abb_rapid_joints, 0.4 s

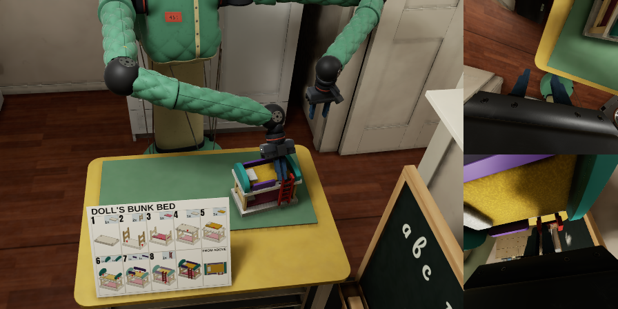R joints 93 7 -109 90 -129 68 -87, 854 204 177, 63 5 -78, -8 100 0, 7. L joints 100 74 -105 121 -91 83 47, 632 418 231, 0 0 -100, 0 -100 0, 42. Torso joints 715. Base. Camera 1832 -282 1360, -67 21 -71, 26 97 4
T_ROB_R: MoveAbsJ [93.3,7.2,-109.0,90.3,-128.9,68.0,-87.1], vmax, fine, tool0;
T_ROB_R: g_MoveTo 7.3;
T_ROB_L: MoveAbsJ [99.7,73.6,-105.5,121.1,-91.5,82.8,47.3], vmax, fine, tool0;
T_ROB_L: g_MoveTo 42.0;
Set_torso [714.6];
Set_base [0.0,0.0,0.0];

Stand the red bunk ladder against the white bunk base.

T_ROB_R: MoveAbsJ [93.0,7.3,-109.4,90.9,-131.2,67.7,-85.3], vmax, fine, tool0;
T_ROB_R: g_MoveTo 0.0;
